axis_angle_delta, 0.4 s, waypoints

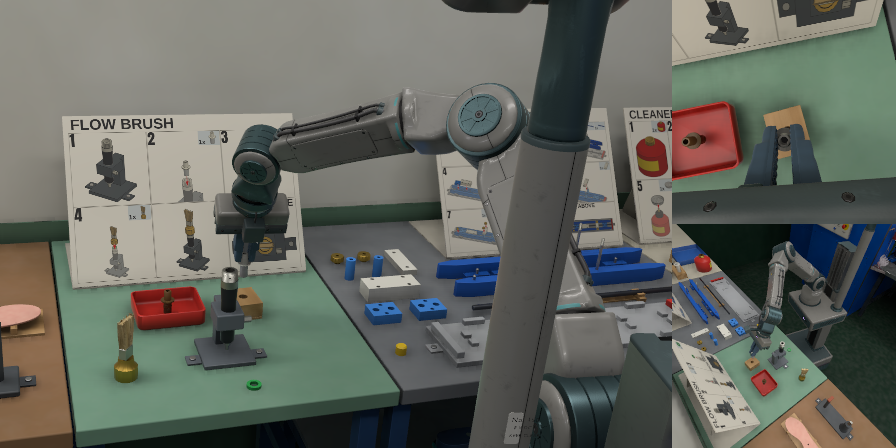R 624 360 113, 43 6 -90, 13 -99 0, 11. Base. Camera -717 408 730, 91 -13 -38, -11 -99 8

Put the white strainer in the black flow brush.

position: -9.4 1.3 9.7; rotation: -0.04 0.01 1.00 9.0; gripper: 0.7
base: 0.0 0.0 0.0
